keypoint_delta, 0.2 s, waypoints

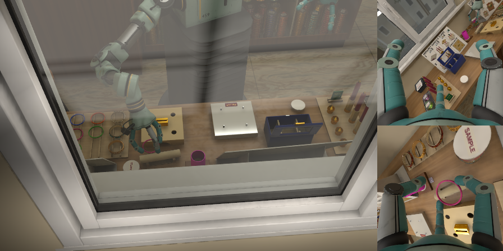R -153 1163 834, 29 86 -42, -48 51 71, 66, tips 0 -40 147, 36 20 147, -36 20 147. L 473 944 1294, -47 7 -88, -87 15 48, 142, tips 0 82 147, 71 -41 147, -71 -41 147. Base. Camera 1294, -2 78 62, 100 2 0

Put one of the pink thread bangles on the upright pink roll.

R597479475492506510508491488t500500501i493498499m508497499 L500500500500499499500499499 B500500500
